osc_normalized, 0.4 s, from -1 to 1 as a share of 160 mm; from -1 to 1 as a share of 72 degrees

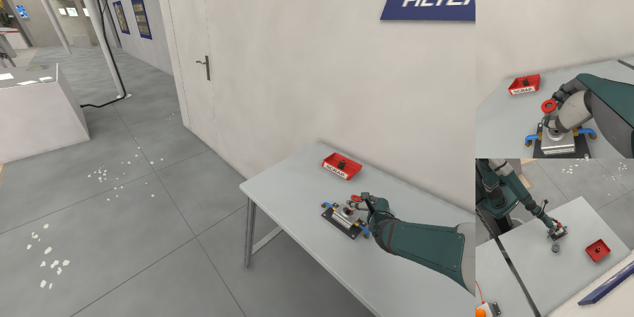R 587 64 115, 54 57 -62, 73 -69 0, 25, tips 15 27 124, 21 67 125, 4 67 125. Base. Camera 16 215 626, 69 39 -61, 49 -87 0

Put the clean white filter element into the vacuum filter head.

[-0.003, 0.005, -0.033, 0.000, 0.000, 0.000, 0.80, -0.011, 0.000, 0.002, 0.000, 0.000, 0.000, 0.000, 0.000, 0.000, 0.000, 0.000, 0.000]
